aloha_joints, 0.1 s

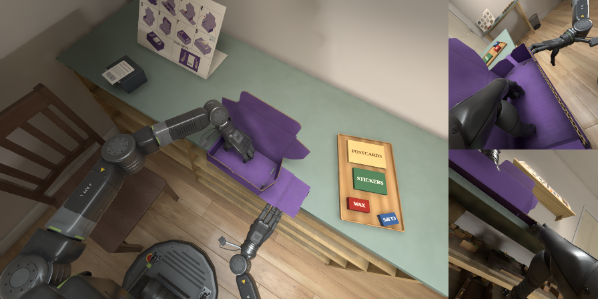R joints 21 36 -53 102 -80 -53 113, 540 -171 702, 88 3 -47, 47 -2 88, 96, tips 15 -36 106, 21 130 107, 4 131 108, -13 131 104, -30 123 86. L joints 94 15 -80 46 112 -72 -62, 640 41 817, 1 0 -100, -4 100 0, 71, tips 14 -5 125, 21 -90 126, 4 -91 125, -13 -94 122, -28 -94 108. Torso joints 172. Base. Camera 319 -62 1602, 37 18 -91, 54 -84 5
[1.633, 0.254, -1.399, 0.808, 1.950, -1.249, -1.077, 0.74, 0.014, -0.005, 0.125, 0.021, -0.090, 0.126, 0.004, -0.091, 0.125, -0.013, -0.094, 0.122, -0.028, -0.094, 0.108, 0.359, 0.637, -0.922, 1.774, -1.397, -0.922, 1.974, 1.00, 0.015, -0.036, 0.106, 0.021, 0.130, 0.107, 0.004, 0.131, 0.108, -0.013, 0.131, 0.104, -0.030, 0.123, 0.086, 0.172, 0.000, 0.000, 0.000]

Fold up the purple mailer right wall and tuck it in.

[1.620, 0.250, -1.409, 0.800, 1.941, -1.246, -1.082, 0.79, 0.015, -0.002, 0.125, 0.021, -0.092, 0.126, 0.004, -0.093, 0.126, -0.013, -0.094, 0.122, -0.028, -0.095, 0.107, 0.380, 0.647, -0.914, 1.770, -1.371, -0.887, 1.969, 1.00, 0.015, -0.037, 0.106, 0.021, 0.130, 0.107, 0.004, 0.131, 0.108, -0.013, 0.131, 0.104, -0.030, 0.125, 0.084, 0.171, 0.000, 0.000, 0.000]
